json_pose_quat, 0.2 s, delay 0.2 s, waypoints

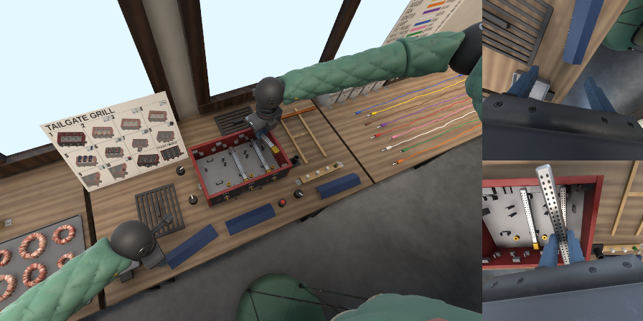R 724 -108 209, 0 -1 -100, 18 -98 1, 17. L 502 361 131, 0 0 -100, -98 -21 0, 80. Base. Camera 330 186 905, 41 -23 -88, -41 -91 4
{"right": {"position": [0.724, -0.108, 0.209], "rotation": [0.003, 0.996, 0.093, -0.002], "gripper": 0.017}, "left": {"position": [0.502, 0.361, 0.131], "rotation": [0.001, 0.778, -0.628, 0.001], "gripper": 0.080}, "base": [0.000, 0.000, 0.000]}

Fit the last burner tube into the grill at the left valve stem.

{"right": {"position": [0.710, 0.008, 0.209], "rotation": [0.000, 1.000, 0.014, -0.004], "gripper": 0.000}, "left": {"position": [0.502, 0.360, 0.131]}}
